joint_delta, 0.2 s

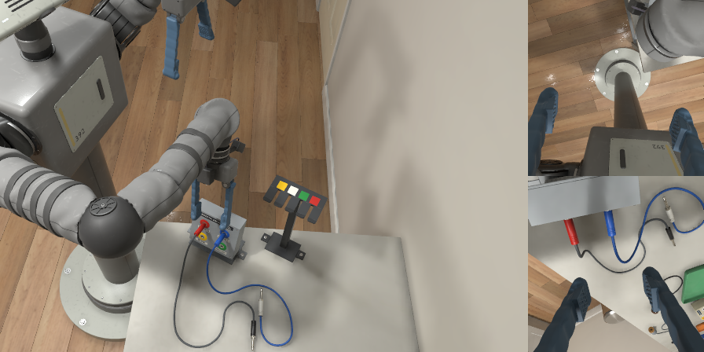R joints 108 15 -102 108 -129 128 138, 454 -84 237, 13 -41 -90, 98 -5 17, 60. L joints 143 29 -89 99 -89 135 -158, 328 90 551, 0 0 -100, -9 -100 0, 124. Camera 674 -561 1181, -13 56 -82, 93 35 9

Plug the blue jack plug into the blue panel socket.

done
